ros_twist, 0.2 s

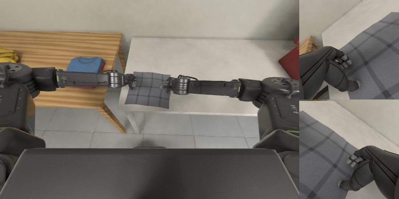R 502 -108 779, 7 16 -98, 99 -13 5, 44, tips 13 11 104, 18 67 105, 3 68 105, -10 68 102, -23 70 92. L 529 102 774, 3 -17 -98, -99 13 -6, 44, tips 13 -11 104, 18 -67 105, 3 -68 105, -10 -68 102, -23 -70 91. Base. Head 0 60. Camera 120 0 1304, 50 0 -87, 0 -100 0

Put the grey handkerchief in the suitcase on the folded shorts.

right_twist: {linear: {x: 0.000, y: 0.000, z: 0.000}, angular: {x: 0.00, y: 0.00, z: 0.00}}
right_gripper: {position: 0.044}
right_thumb: {thumb_x: 0.000, thumb_y: 0.000, thumb_z: 0.000}
right_index: {index_x: 0.000, index_y: 0.000, index_z: 0.000}
right_middle: {middle_x: 0.000, middle_y: 0.000, middle_z: 0.000}
right_ring: {ring_x: 0.000, ring_y: 0.000, ring_z: 0.000}
right_little: {little_x: 0.000, little_y: 0.000, little_z: 0.000}
left_twist: {linear: {x: -0.001, y: -0.005, z: -0.014}, angular: {x: 0.00, y: 0.00, z: 0.00}}
left_gripper: {position: 0.044}
left_thumb: {thumb_x: 0.000, thumb_y: 0.000, thumb_z: 0.000}
left_index: {index_x: 0.000, index_y: 0.000, index_z: 0.000}
left_middle: {middle_x: 0.000, middle_y: 0.000, middle_z: 0.000}
left_ring: {ring_x: 0.000, ring_y: 0.000, ring_z: 0.000}
left_little: {little_x: 0.000, little_y: 0.000, little_z: 0.000}
cmd_vel: {linear: {x: 0.000, y: 0.000}, angular: {z: 0.00}}
head: {pan: 0.00, tilt: 0.00}
